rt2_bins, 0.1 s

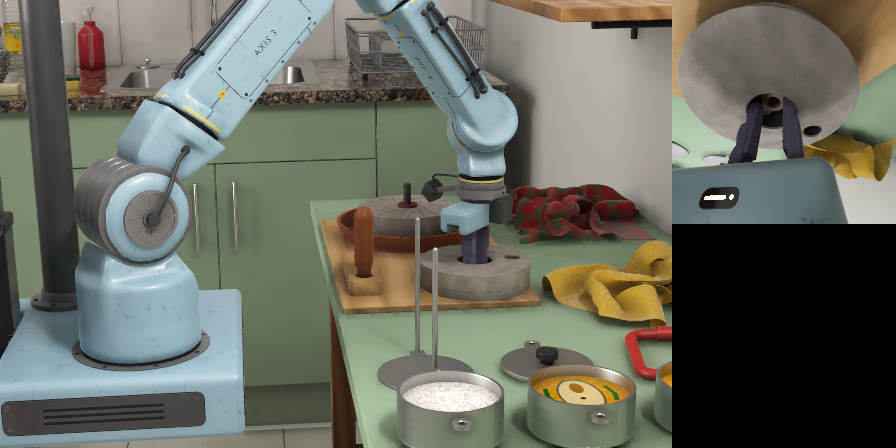R 522 195 824, -1 0 -100, 65 76 0, 24. Camera 194 -1308 1285, 8 96 -26, 100 -9 -2

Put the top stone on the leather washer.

0 128 128 132 128 128 128 114
